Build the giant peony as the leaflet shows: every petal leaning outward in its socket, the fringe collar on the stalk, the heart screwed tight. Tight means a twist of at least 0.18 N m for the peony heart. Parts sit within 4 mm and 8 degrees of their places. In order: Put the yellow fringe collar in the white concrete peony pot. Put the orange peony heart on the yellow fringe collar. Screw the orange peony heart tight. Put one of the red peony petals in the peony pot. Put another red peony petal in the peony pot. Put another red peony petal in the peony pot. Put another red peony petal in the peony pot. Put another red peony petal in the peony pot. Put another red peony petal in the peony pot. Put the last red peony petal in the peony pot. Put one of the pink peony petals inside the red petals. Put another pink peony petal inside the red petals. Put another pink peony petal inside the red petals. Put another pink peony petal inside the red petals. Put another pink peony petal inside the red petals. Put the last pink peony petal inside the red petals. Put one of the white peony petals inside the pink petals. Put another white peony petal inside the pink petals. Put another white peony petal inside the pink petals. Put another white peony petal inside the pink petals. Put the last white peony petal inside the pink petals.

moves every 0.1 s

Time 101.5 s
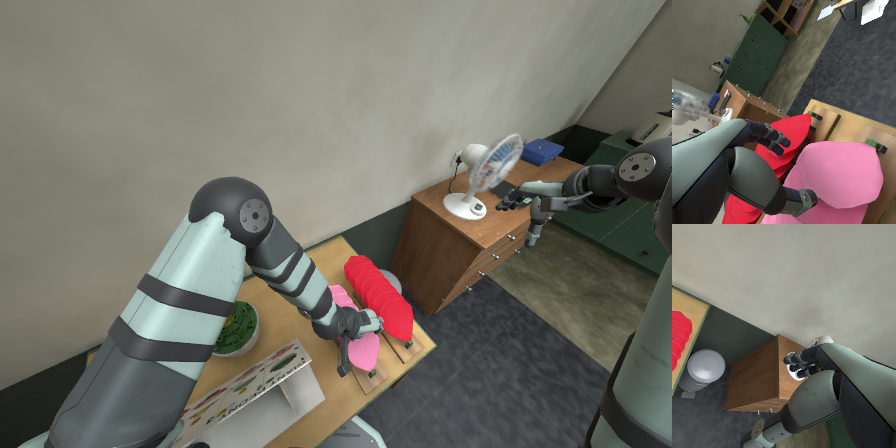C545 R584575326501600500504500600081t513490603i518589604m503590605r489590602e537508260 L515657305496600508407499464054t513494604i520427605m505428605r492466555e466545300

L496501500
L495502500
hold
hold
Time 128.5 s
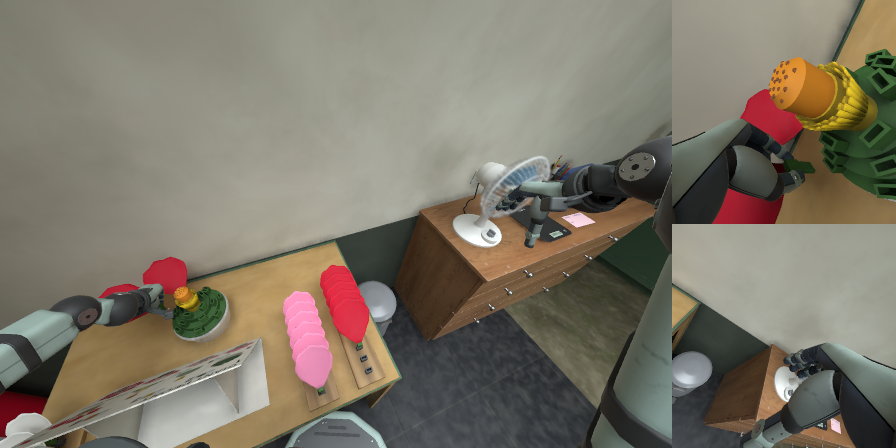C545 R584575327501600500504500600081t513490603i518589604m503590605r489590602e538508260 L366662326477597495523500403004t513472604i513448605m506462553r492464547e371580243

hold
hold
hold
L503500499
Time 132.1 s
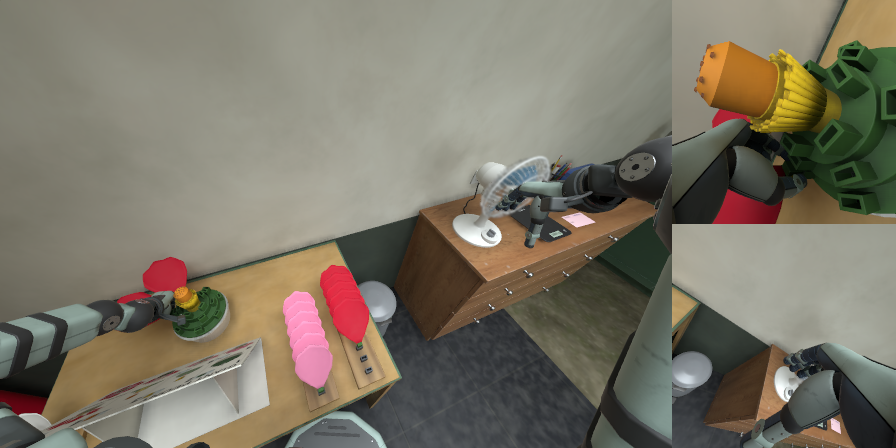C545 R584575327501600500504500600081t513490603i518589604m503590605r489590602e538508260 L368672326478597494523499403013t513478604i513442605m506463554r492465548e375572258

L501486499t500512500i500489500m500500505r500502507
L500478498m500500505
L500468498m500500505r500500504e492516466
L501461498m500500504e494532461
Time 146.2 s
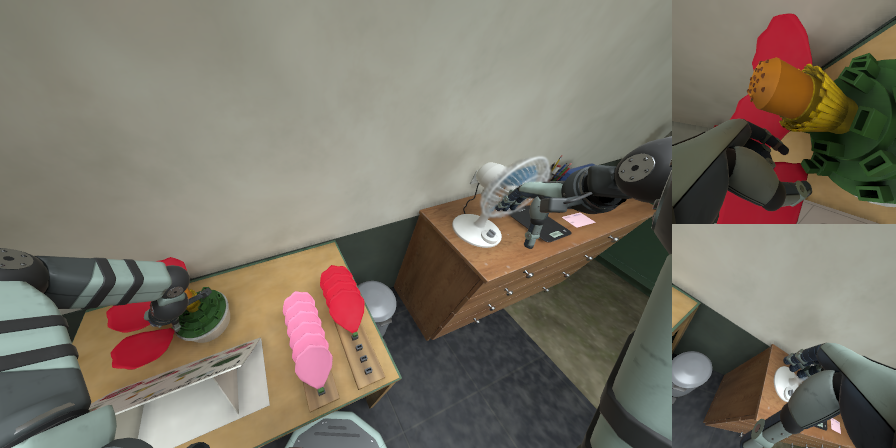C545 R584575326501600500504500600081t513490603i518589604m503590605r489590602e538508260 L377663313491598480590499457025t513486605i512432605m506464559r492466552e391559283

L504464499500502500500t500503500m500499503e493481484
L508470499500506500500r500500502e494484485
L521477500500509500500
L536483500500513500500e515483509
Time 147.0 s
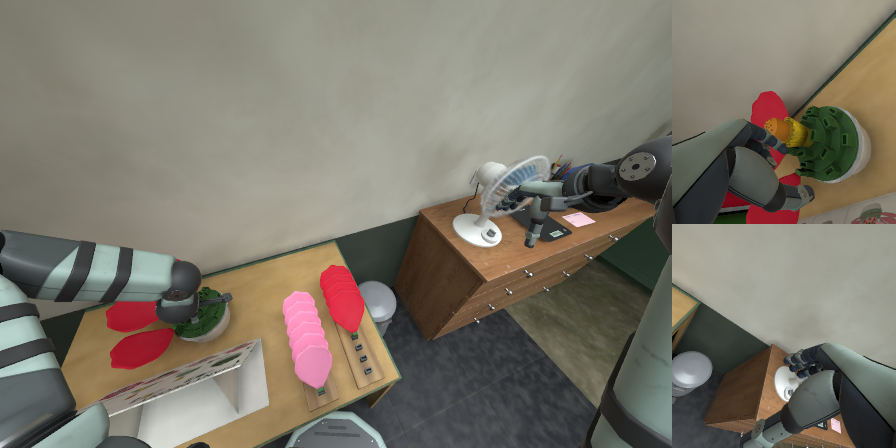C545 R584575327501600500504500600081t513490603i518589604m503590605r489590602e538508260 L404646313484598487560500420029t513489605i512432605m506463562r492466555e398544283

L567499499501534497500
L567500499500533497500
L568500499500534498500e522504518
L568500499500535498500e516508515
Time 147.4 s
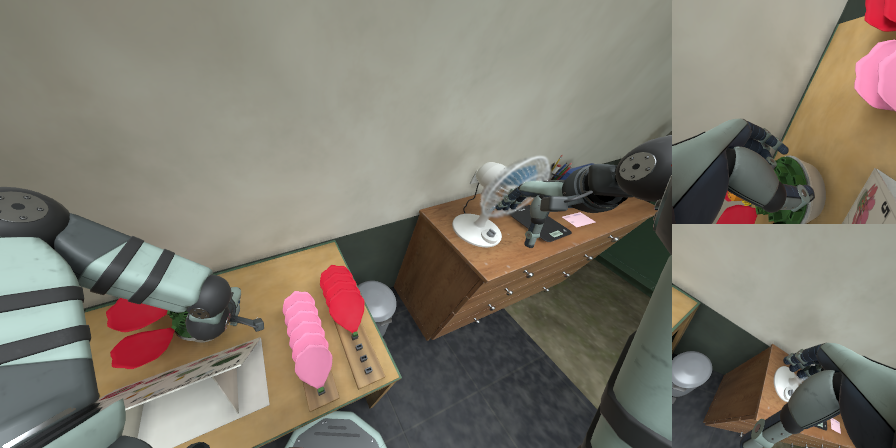C545 R584574327501600500504500600081t513490603i518589604m503590605r489590602e538508260 L434646314483598497512499401029t513489605i512432605m506463562r492466555e409544292

L566502499500534498500e509511512
L565505500500534498500
L565508500500534498500
L564511501500534498500
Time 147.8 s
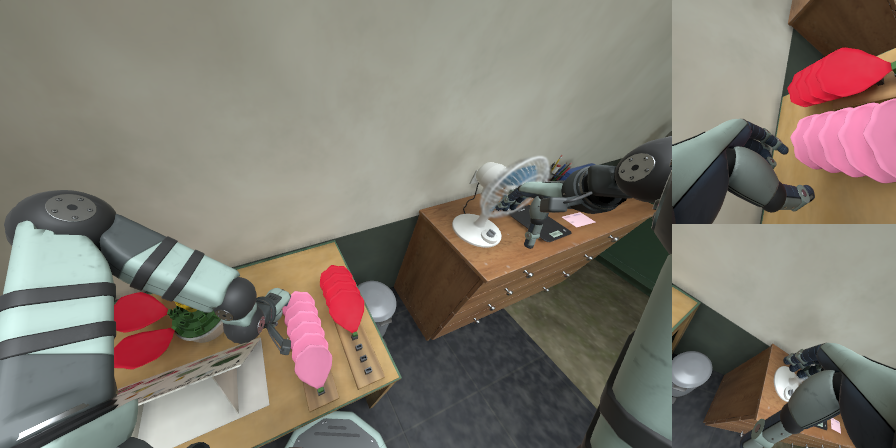C545 R584575326501600500504500600081t513490603i518589604m503590605r489590602e538508260 L463649315485599504460498409029t513489605i512432605m506463562r492466555e415550298

L564515501499533498500
L563518501499532498500
L561521501499530498500e523530515
L557523501499527499500e529530514
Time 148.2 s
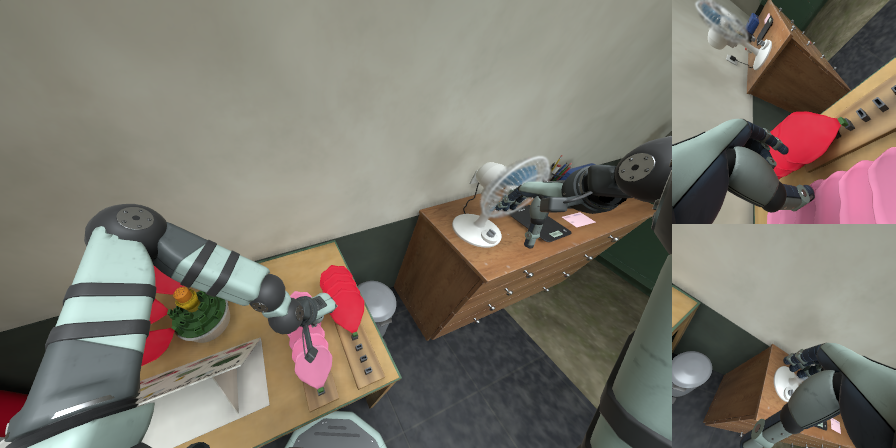C545 R584575326501600500504500600081t513490603i518589604m503590605r489590602e538508260 L491657315491599509421498439029t513489605i512432605m506463562r492466555e424562305

L549523501499522499500
L541520501499517499500
L529515500499512499500
L518509500500508499500
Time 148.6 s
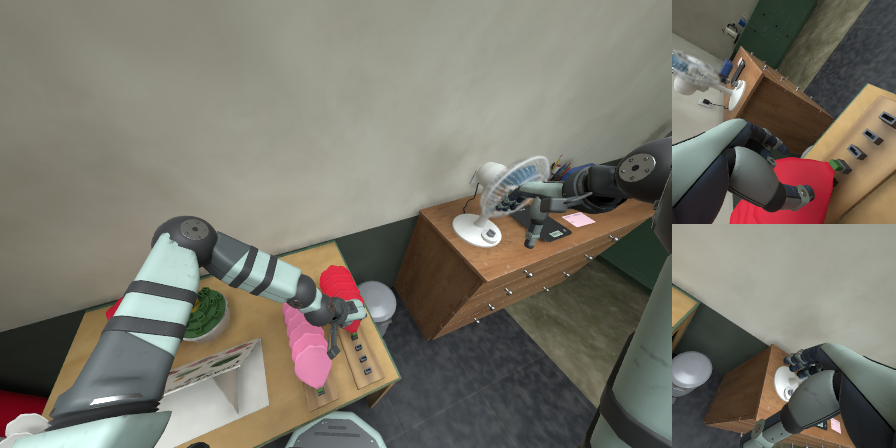C545 R584575326501600500504500600081t513490603i518589604m503590605r489590602e537508260 L510666316494599509407498463029t513489605i512432605m506463562r492466555e437570309

L508504500
hold
L499500499
hold
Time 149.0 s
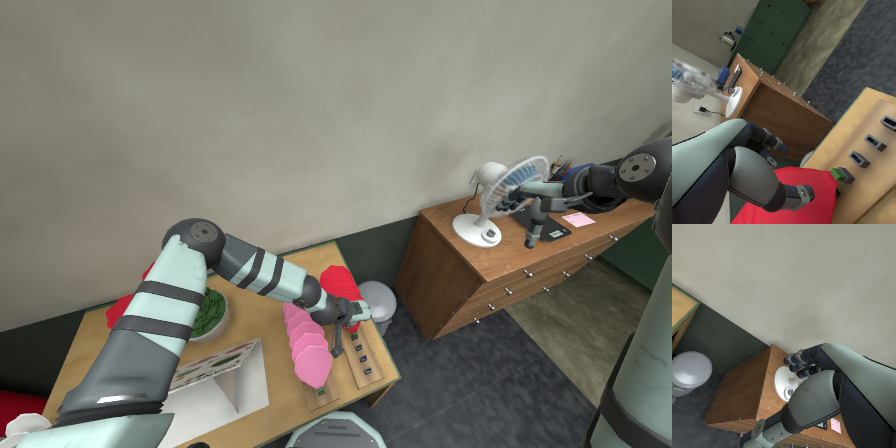C545 R584575326501600500504500600081t513490603i518589604m503590605r489590602e537508260 L512667316495599509406499466029t513489605i512432605m506463562r492466555e439572309

hold
hold
L498500499
L497500499
hold
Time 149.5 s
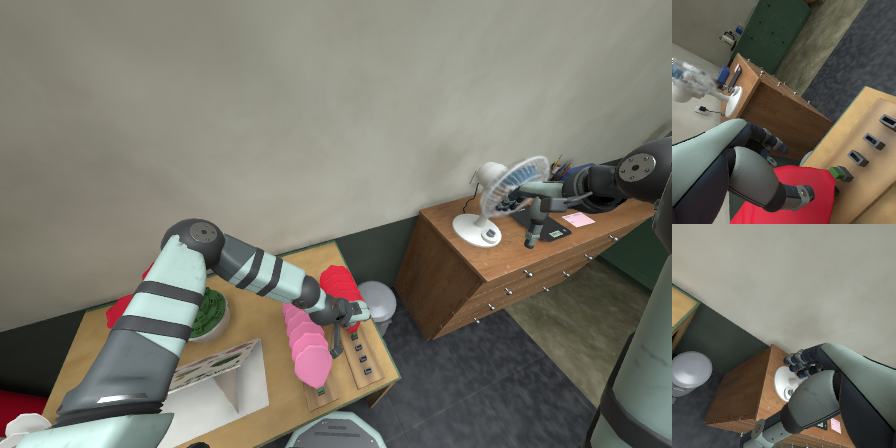C545 R584575326501600500504500600081t513490603i518589604m503590605r489590602e537508260 L512667316495599509406499466029t513489605i512432605m506463562r492466555e438572309

hold
hold
L500508499t500496500i500504500
L500519499t500495500i500505500
L500528498499501500500t500495500i500505500
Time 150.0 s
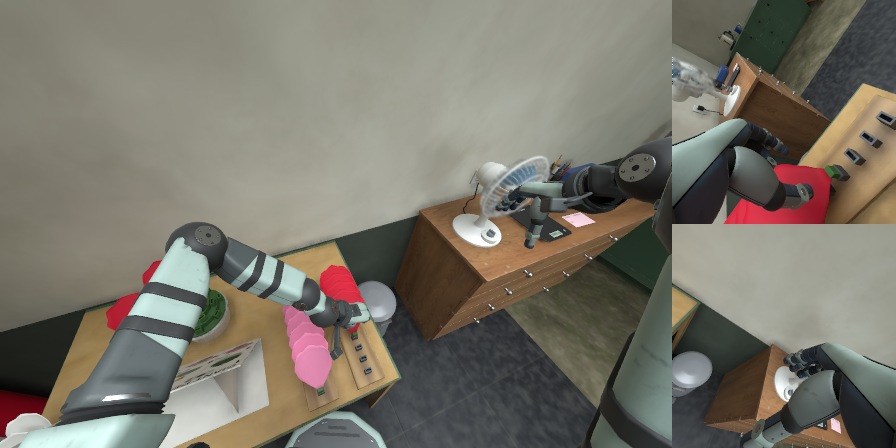C545 R584575326501600500504500600081t513490603i518589604m503590605r489590602e537508260 L512670316495599509406498466027t513488605i512434605m506463562r492466555e439575309

L499533498t500495500i500505500e505528499
L499532498t500496500i500505500e504529498
L499528498t500496500i500505500e503526497
L499522499t500496500i500505500
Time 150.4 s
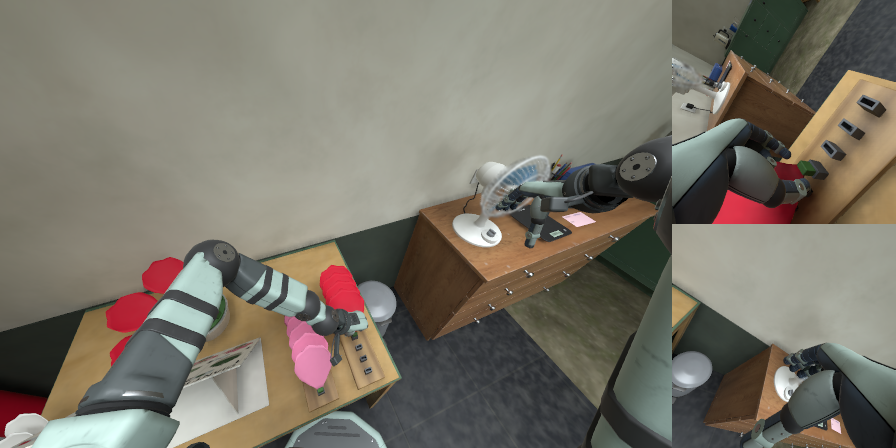C545 R584575326501600500503500600081t513490603i518589604m503590605r489590602e537508260 L512685315495600509406498467017t513482605i512441605m506463562r492466555e441586308

L500516499t500495500i500505500
L500507499t500495500i500505500
Lt500495500i501505500
Lt500495500i501505500
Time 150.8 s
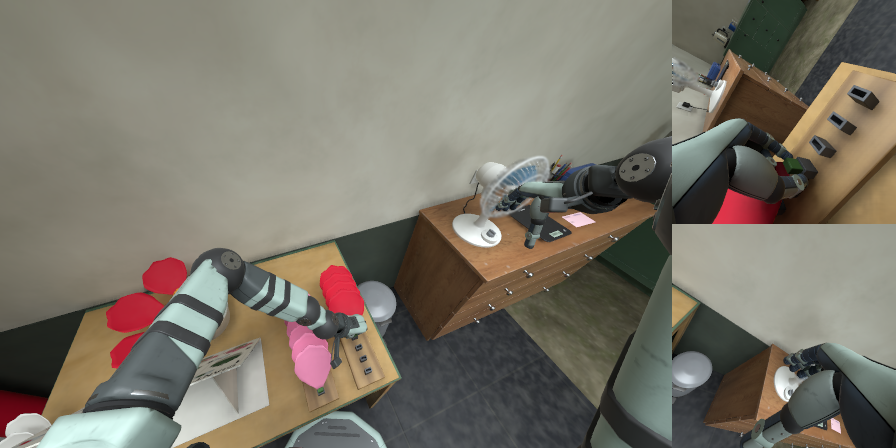C545 R584575326501600500504500600081t513490603i518589604m503590605r489590602e537508260 L512690316495599509406498467009t513476605i513446605m506463562r492466555e442590308

L499500499t500495500i500501500
Lt500495500
hold
Lt500496498i501508498
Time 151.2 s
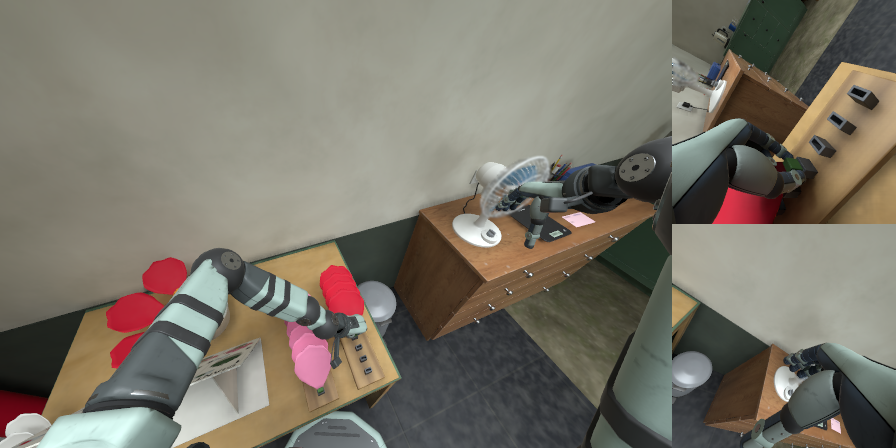C545 R584575326501600500504500600081t513490603i518589604m503590605r489590602e537508260 L512690316495599509406498467005t513472605i513446606m506463562r492466555e442590308

Lt501491497i502514496m500500498r500500498
Lt501487495i503518494m500500497
Li503516494r500500497
L499498499m500500497
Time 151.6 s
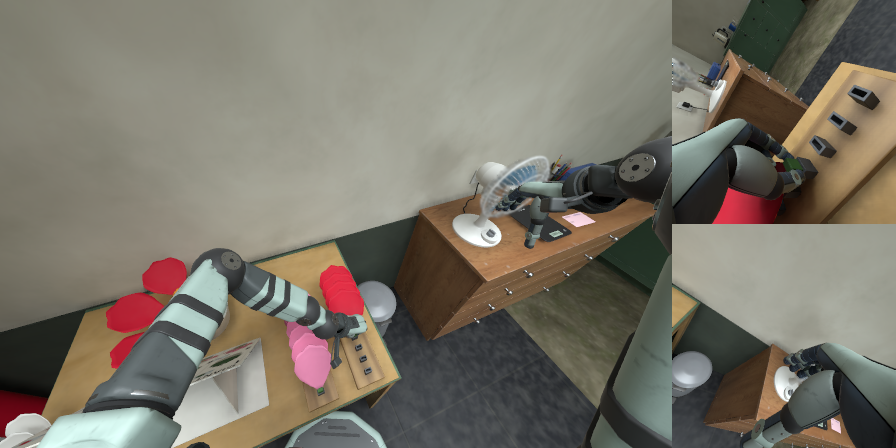C545 R584575326501600500504500600081t513490603i518589604m503590605r489590602e537508260 L512690316495599509406498467003t513472604i513448605m506463560r492466554e442590308

L499491499i502515495r500500498
L499482499m500500497r500500498
L499477499r500500498
L499475499
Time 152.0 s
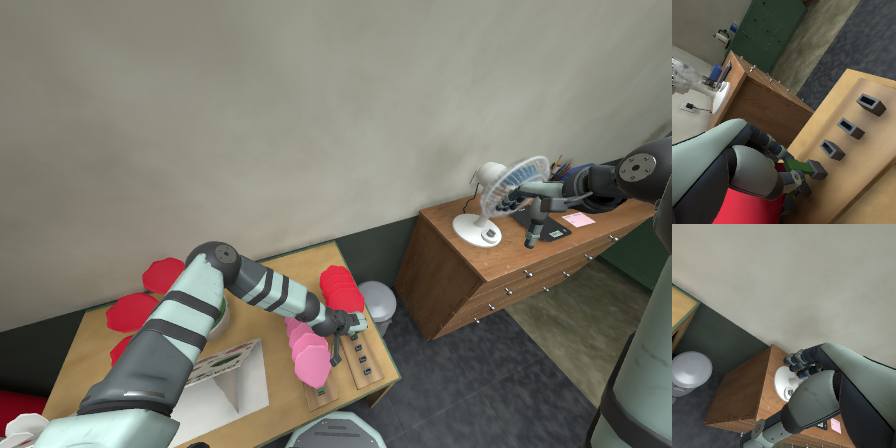C545 R584575326501600500504500600081t513490603i518589604m503590605r489590602e537508260 L511684315495599509406498467004t513472604i513449605m506463557r492466551e441585308

L495470500500498500500m500500498r500500498
L489466499501494501500
L481466498501486501500e483476499
L473468498501478500500m500500498r500499498
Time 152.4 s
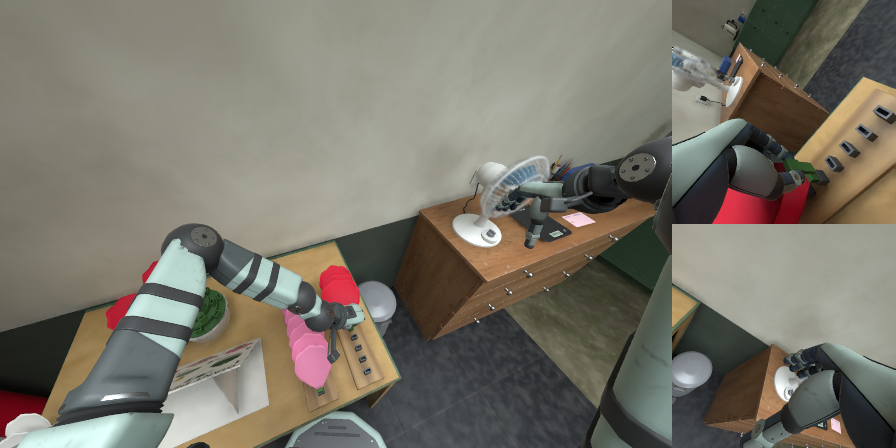C545 R584575326501600500504500600081t513490603i518589604m503590605r489590602e537508260 L507670315493599509410498456004t513472604i513449605m506463555r492466549e435573309

L466469497501471500500
L463469496501467501500
L466472497501467501500
L470476498501468501500m500499499r499499499e520479499
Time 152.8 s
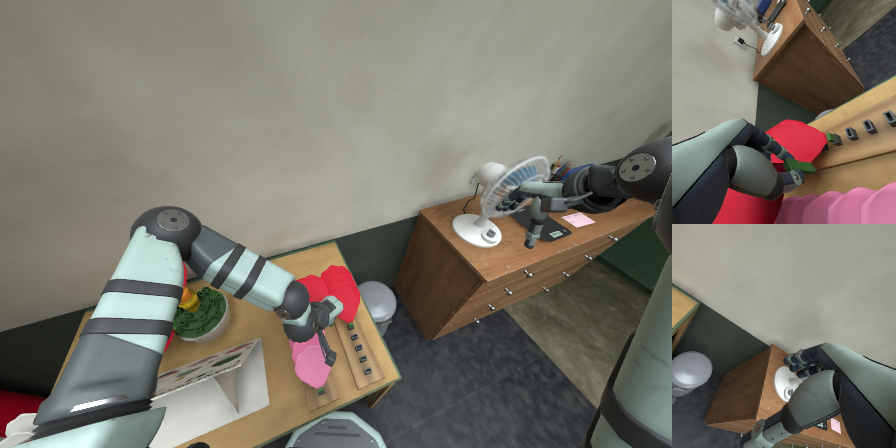C545 R584575326501600500504500600081t513490603i518589604m503590605r489590602e538508260 L493658314490599506435498424004t513472604i513449605m506463553r492465548e434562307

L471480498500468502500
L470482498500466502500e545468493
L466483498501465502500e548458486
L460483497500464503500e537458481
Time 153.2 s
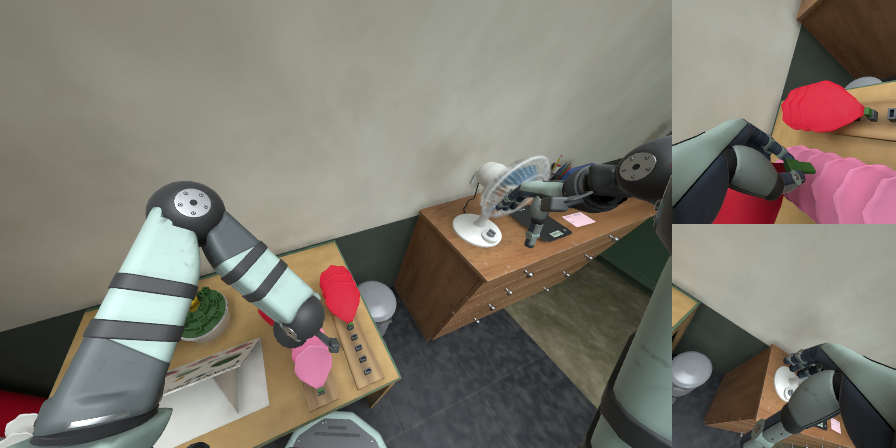C545 R584575326501600500503500600081t513490603i518589604m503590605r489590602e537508260 L479649313486599501480499402004t513472604i513449605m506462552r491464547e450548304

L455485497499463503500e522465481
L453489498499463503500e510475485
L453493498499463503500
L453496498499462502500
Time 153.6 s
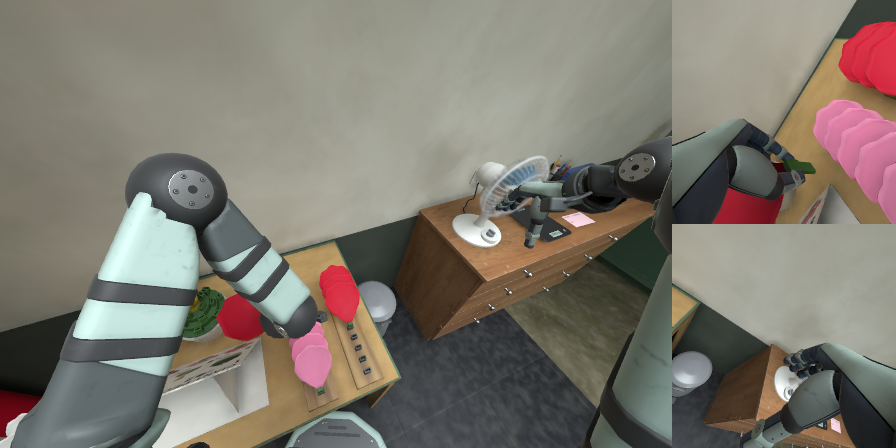C545 R584575327501600500504500600081t513490603i518589604m503590605r489590602e537508260 L457642312484598492542499409004t513472604i513449605m506462552r491464547e454537298

L454500498499463502500
L453501498499464502500
L452502498499464502500
L451504497499464502500
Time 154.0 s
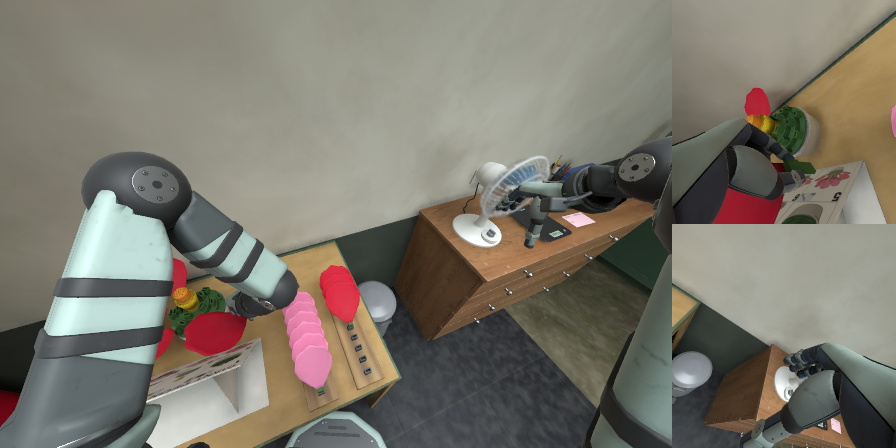C545 R584575326501600500504500600081t513490603i518589604m503590605r489590602e537508260 L437643311490598483585500447004t513472604i513449605m506462552r491464547e442537299

L451506497499464501500e462512502
L451507497499464501500e461515501
L450507496498464501500
L449508496498464501500
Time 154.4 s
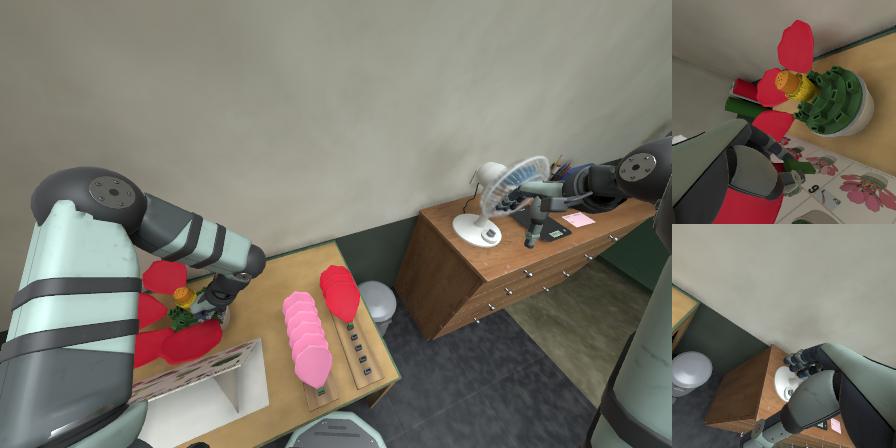C545 R584575326501600500504500600081t513490603i518589604m503590605r489590602e538508260 L416646310500597477600500501004t513472604i513449605m506462552r491464547e425542299

L452511496499468501500
L457512497499473500500
L466517499499480500500
L476523503500488501500
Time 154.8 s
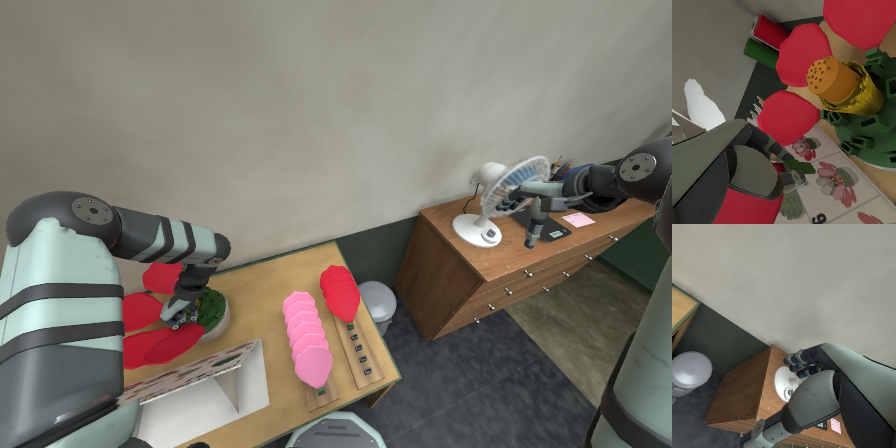C545 R584575326501600500504500600081t513490603i518589604m503590605r489590602e538508260 L397652309510597478591500542004t513472604i513449605m506462552r491464547e414551298

L485525505500495501500
L493522505500499500500
L498515503
hold
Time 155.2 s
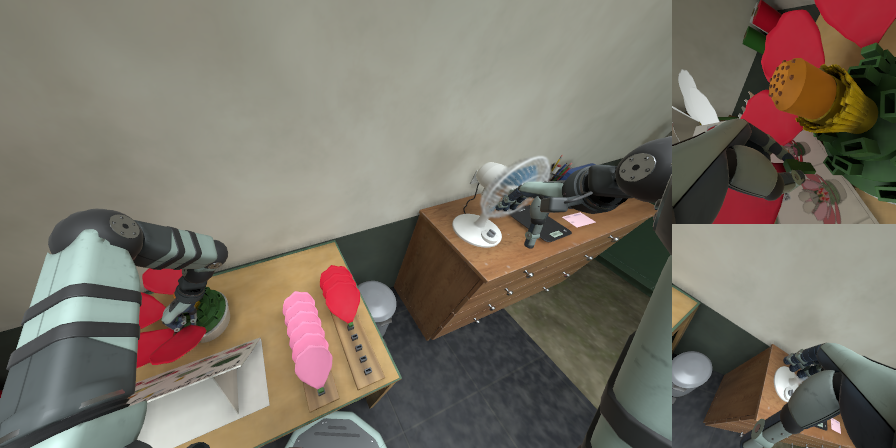C545 R584575326501600500504500600081t513490603i518589604m503590605r489590602e538508260 L393662311511597478589500546004t513472604i513449605m506462552r491464547e414560301

L501500499
hold
L500499499
hold
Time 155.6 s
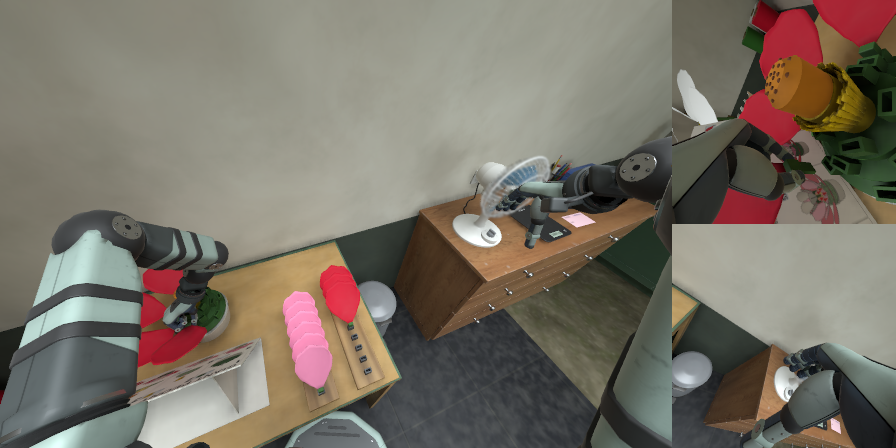C545 R584575326501600500504500600081t513490603i518589604m503590605r489590602e538508260 L393662312511597478589500546004t513472604i513449605m506462552r491464547e414560301

hold
L501499499
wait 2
L501499499
L501500500
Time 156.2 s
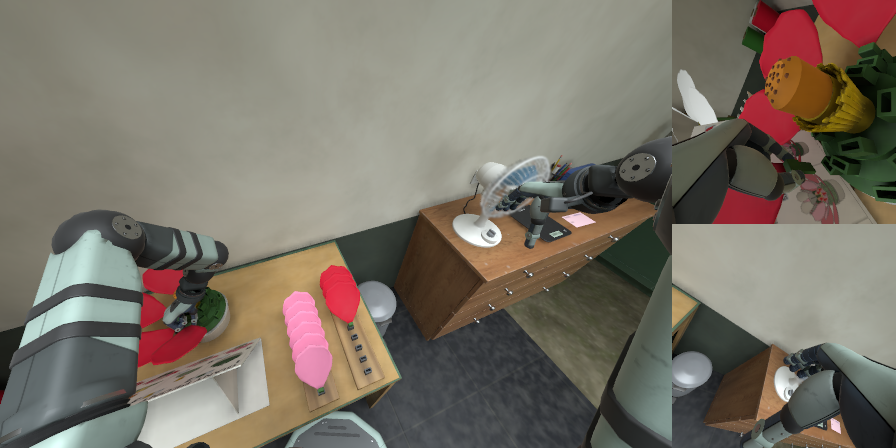C545 R584575326501600500504500600081t513490603i518589604m503590605r489590602e538508260 L393662312511597478589500546004t513472604i513449605m506462552r491464547e414560301

L501502502501500500500
L501503502502500501500
L500503502
L500503502501501501500
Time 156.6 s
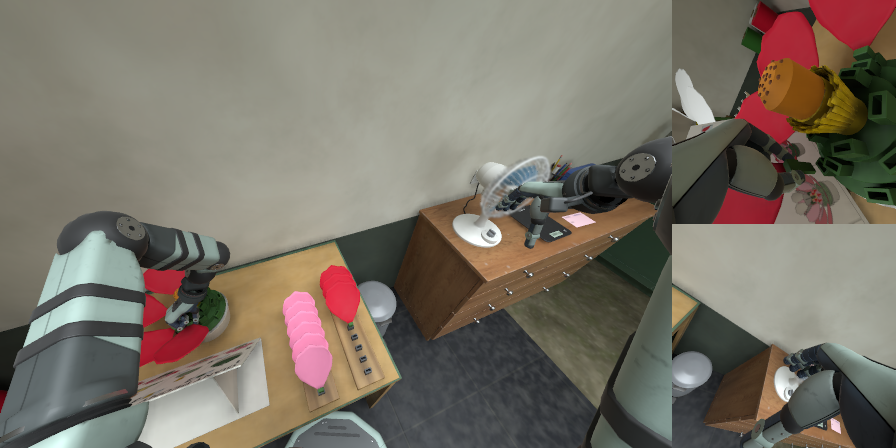C545 R584575326501600500504500600081t513490603i518589604m503590605r489590602e538508260 L393663313510597480589500546004t513472604i513449605m506462552r491464547e415561301

L501504501
L501504500501500500500
L501504499
L500505499
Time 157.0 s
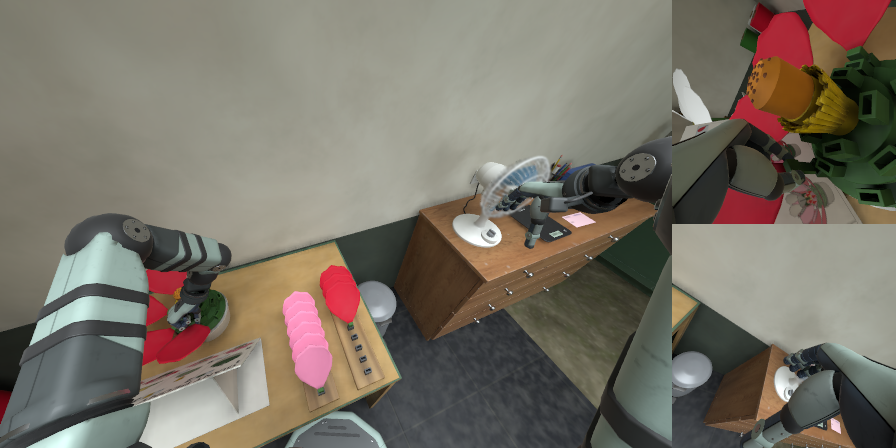C545 R584575326501600500504500600081t513490603i518589604m503590605r489590602e538508260 L393665314509598481589500545004t513472604i513449605m506462552r491464547e415563302

L500505499
L501505499
L501505499
L501504499
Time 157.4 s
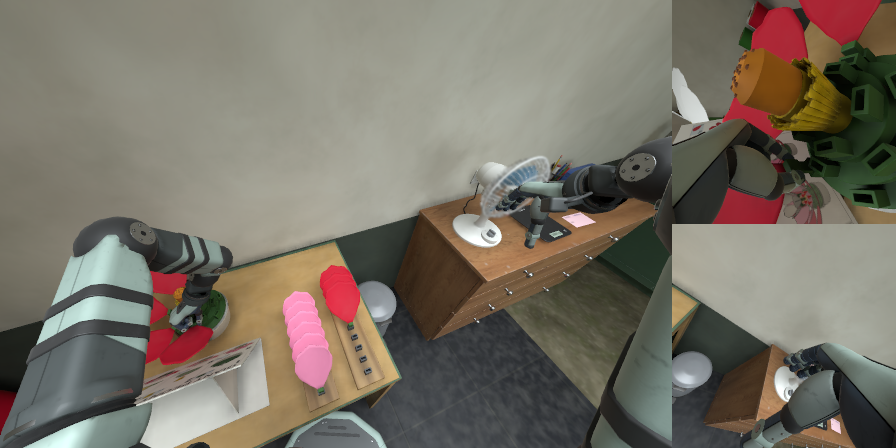C545 R584575326501600500504500600081t513490603i518589604m503590605r489590602e538508260 L393668314509598480589500545004t513472604i513449605m506462552r491464547e416565303

L501504499
L501505499
L501505499
L501505499
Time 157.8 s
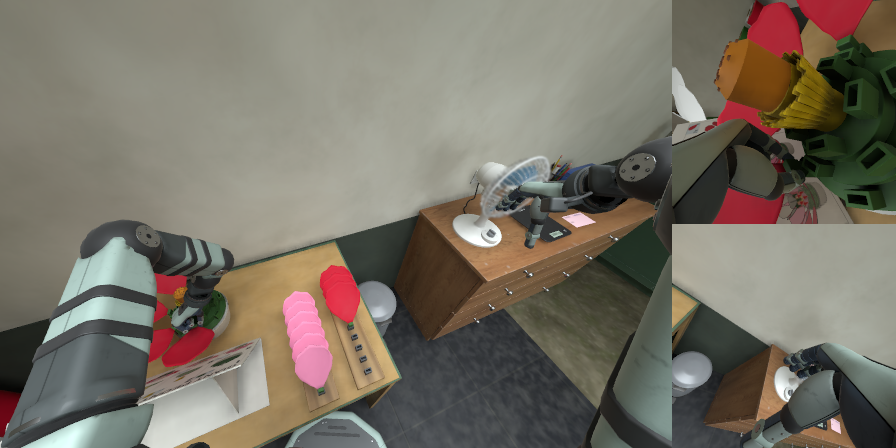C545 R584575326501600500504500600081t513490603i518589604m503590605r489590602e538508260 L393670314509598481589500545004t513472604i513449605m506462552r491464547e416567303

L501505499
L501503499
hold
hold
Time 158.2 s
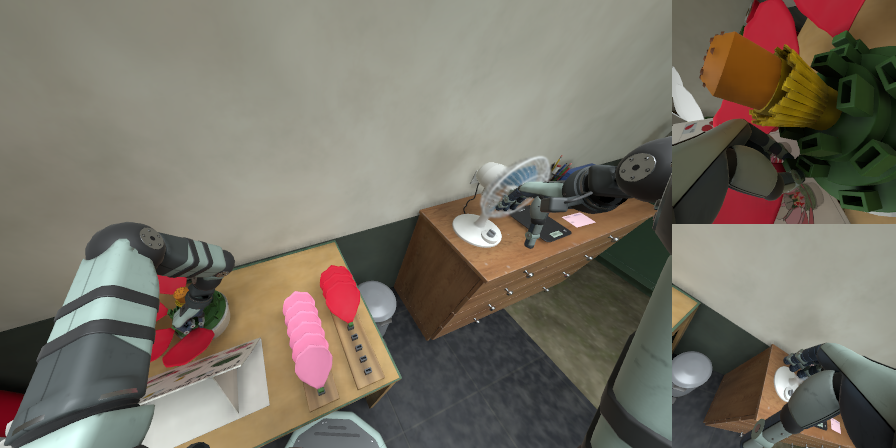C545 R584575326501600500504500600081t513490603i518589604m503590605r489590602e538508260 L393672314509598481589500545004t513472604i513449606m506462552r491464547e417568303

Lt501491497i502510496
L501499499t500497499i500503499
Lt500501500i500499500
hold
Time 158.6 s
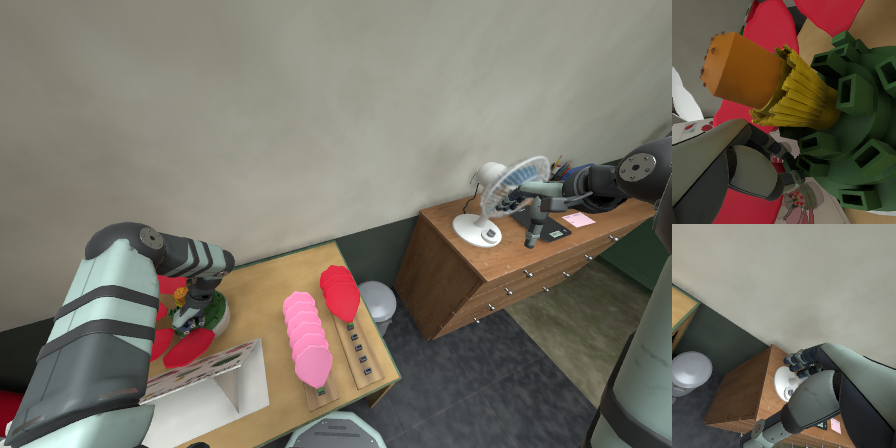C545 R584575326501600500504500600081t513490603i518589604m503590605r489590602e538508260 L393672314509598481589500545005t513472604i513447606m506462552r491464547e417568303

Lt500501500
Lt500501500i500500499
L500497499t500504500i500497500
L500494499t500507500i500493500m500500502r500501503
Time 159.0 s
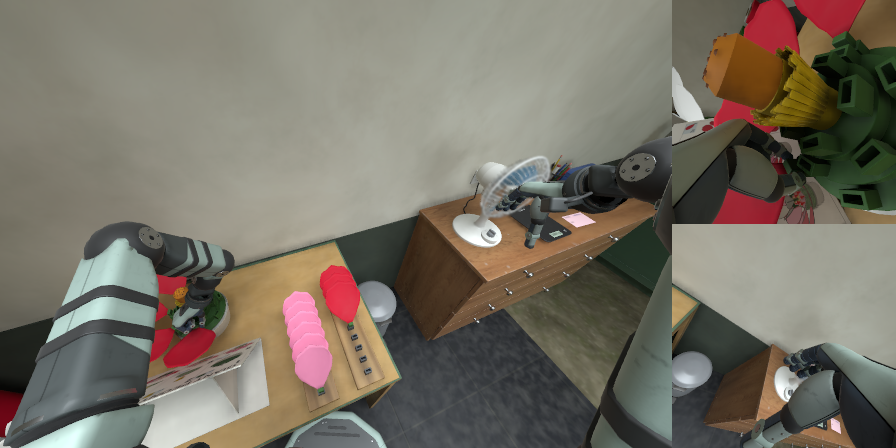C545 R584575326501600500504500600081t513490603i518589604m503590605r489590602e538508260 L393671314510598481589500545009t513475604i513445605m506462552r491464547e417568303

L500486499t500510500i500490500m500501505r500501504
L500478499t500512500i500490500r500500505
L501470498t500510500i500492500m499500505r501501505
L504466499500501500500m499500505r501501504
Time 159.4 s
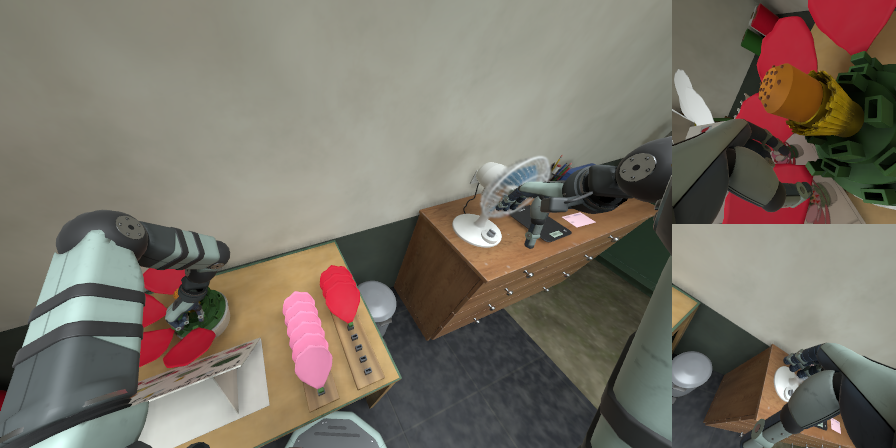C545 R584575326501600500504500600081t513490603i518589604m503590605r489590602e538508260 L393661314510598481589500545027t513487604i513433606m505463558r492466553e415560301

L511471500500506500500i500498500r500501503
L519478501500512500500m500501503r500500502
L531484502501519500500
L540487503501525500500
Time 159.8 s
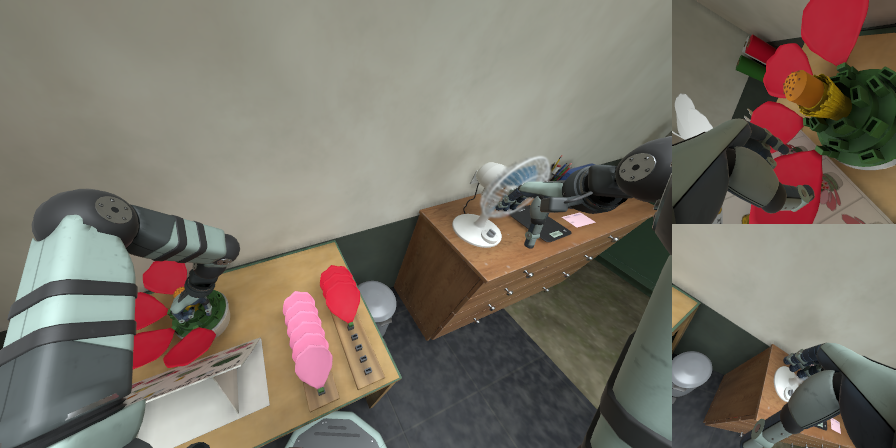C545 R584575326501600500504500600081t513490603i518589604m503590605r489590602e538508260 L401653315506598480596500528029t513489604i513432606m505463562r492466555e419550300

L545489503501530500500e526486503
L547490502501534500500e528487503
L546491501501536500500
L544493502502536499500
